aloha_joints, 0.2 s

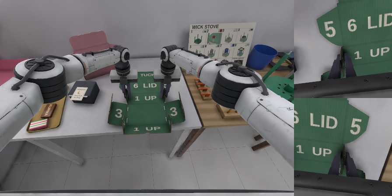R joints 76 -2 -93 23 88 -79 24, 605 -99 23, -5 0 -100, 3 -100 0, 17. L joints 80 3 -107 33 101 -74 32, 598 111 24, -5 0 -100, 3 -100 0, 12. Torso joints 390. Base. Head 0 52. Camera 145 0 572, 62 0 -78, 0 -100 0
[1.393, 0.050, -1.876, 0.577, 1.765, -1.296, 0.553, 0.10, 1.320, -0.037, -1.629, 0.409, 1.537, -1.370, 0.423, 0.13, 0.390, 0.000, 0.000, 0.000, -0.002, 0.900]

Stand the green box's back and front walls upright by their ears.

[1.393, 0.051, -1.876, 0.577, 1.765, -1.296, 0.553, 0.00, 1.321, -0.037, -1.629, 0.409, 1.537, -1.370, 0.423, 0.00, 0.390, 0.000, 0.000, 0.000, -0.002, 0.900]
